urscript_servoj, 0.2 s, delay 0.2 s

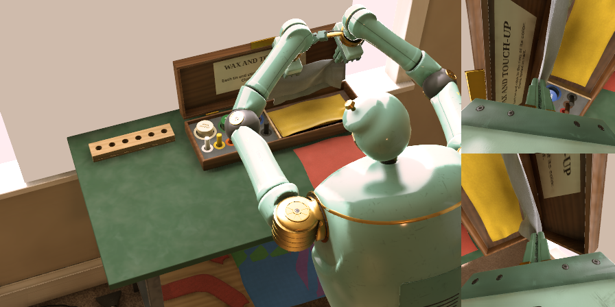R joints 109 20 -55 79 110 -136 7, 697 -144 977, 43 0 -90, 90 0 43, 2. L joints 115 7 -66 67 107 -127 7, 699 44 974, 43 1 -90, -90 1 -43, 2. Torso joints 129. Base. Camera -755 707 2272, 66 -23 -72, -34 -94 -2
servoj([1.8948, 0.3563, -0.9633, 1.3787, 1.9202, -2.3714, 0.1256]) # right
rq_move(249) # right
servoj([2.0150, 0.1252, -1.1467, 1.1735, 1.8731, -2.2082, 0.1265]) # left
rq_move(250) # left
set_torso([0.129])
set_base([0.000, 0.000, 0.0000])

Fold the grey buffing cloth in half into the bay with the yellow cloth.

servoj([1.8941, 0.3567, -0.9631, 1.3796, 1.9193, -2.3707, 0.1257]) # right
rq_move(255) # right
servoj([2.0143, 0.1258, -1.1470, 1.1745, 1.8723, -2.2079, 0.1266]) # left
rq_move(255) # left
